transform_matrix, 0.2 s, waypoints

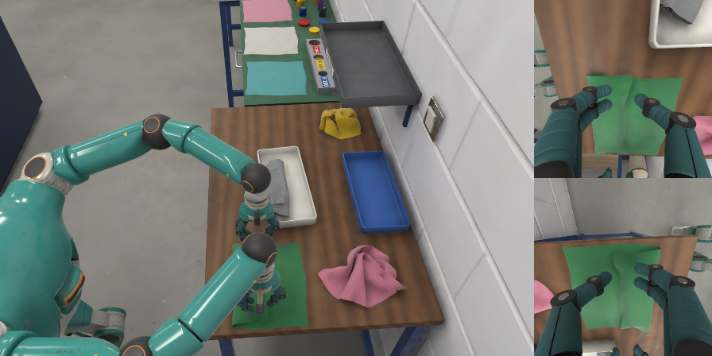R 632 -99 77, -1 0 -100, -100 0 1, 31, tips 0 -24 145, 12 24 146, -12 23 147. L 635 103 76, -2 0 -100, 100 -2 -2, 31, tips 0 25 145, 12 -24 146, -12 -23 146. Base. Camera 621 -572 1045, 4 67 -74, 100 -7 -1
right matrix: -0.005 -1.000 -0.007 0.632 -1.000 0.005 -0.002 -0.099 0.002 0.007 -1.000 0.077; gripper: 0.031; thumb: 0.000 -0.024 0.145; index: 0.012 0.024 0.146; middle: -0.012 0.023 0.147
left matrix: 0.021 1.000 -0.016 0.635 1.000 -0.021 0.004 0.103 0.004 -0.016 -1.000 0.076; gripper: 0.031; thumb: 0.000 0.025 0.145; index: 0.012 -0.024 0.146; middle: -0.012 -0.023 0.146
base: 0.000 0.000 0.000

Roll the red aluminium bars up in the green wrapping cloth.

right matrix: -0.005 -1.000 -0.008 0.632 -1.000 0.005 -0.002 -0.099 0.002 0.008 -1.000 0.077
base: 0.017 0.001 -0.003
